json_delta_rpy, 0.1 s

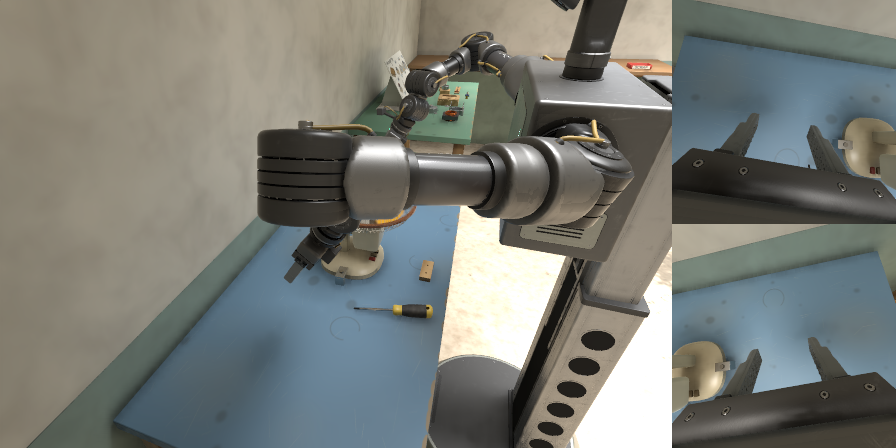R 520 -384 214, 54 5 -84, 9 -100 -1, 66. L 520 254 215, 54 -4 -84, -8 -100 -1, 68. Base. Camera 206 800 728, 32 -78 -55, -93 -36 -3

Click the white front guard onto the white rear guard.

{"done": true}
